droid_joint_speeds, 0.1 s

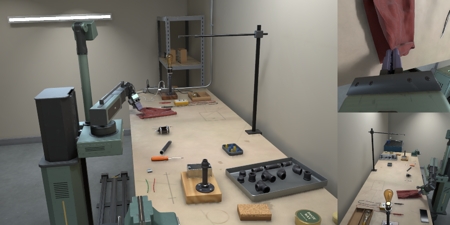R joints -78 131 113 -33 -106 51, 266 559 56, 45 -38 -80, 25 -81 53, 3. Torso joints 633. Base. Camera 237 -1675 705, 10 95 -30, 99 -12 -3

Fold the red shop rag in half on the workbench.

[0.00, 0.000, 0.000, 0.00, 0.00, 0.00, 0.94, 0.000, 0.000, 0.000, 0.00]
